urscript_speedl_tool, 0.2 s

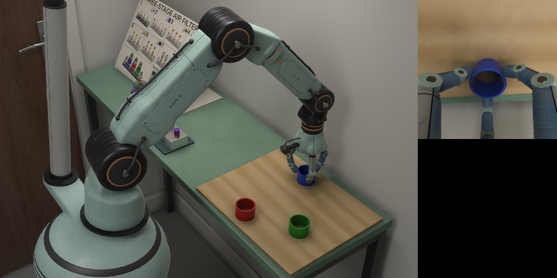R 267 1098 1343, -1 100 0, -4 0 100, 48, tips 0 -32 146, 28 17 146, -28 16 146. Base. Camera 1991, -1 59 81, 100 1 0

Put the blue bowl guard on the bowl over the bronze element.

speedl(in_tool([0.010, 0.011, -0.102, 0.00, 0.00, 0.00]), a=5)
rq_move(195)
set_thumb([0.000, 0.000, 0.000])
set_index([0.000, 0.000, 0.000])
set_middle([0.000, 0.000, 0.000])
set_base([0.000, 0.000, 0.00])
